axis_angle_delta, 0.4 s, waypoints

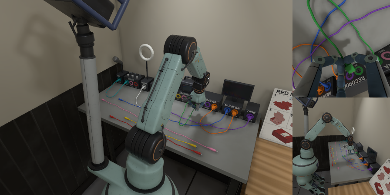R 521 -22 71, 15 5 -99, 90 40 16, 1, tips 0 1 131, 11 9 131, -10 5 131. Base. Camera -437 -279 786, 70 46 -54, 52 -85 -4

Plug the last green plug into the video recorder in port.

position: 1.9 0.3 -4.2; rotation: -0.03 -0.35 0.94 2.1; gripper: 0.0; thumb: 0.0 1.1 -0.8; index: -1.4 -1.0 -1.1; middle: 1.4 -0.7 -1.1
base: 0.0 0.0 0.0
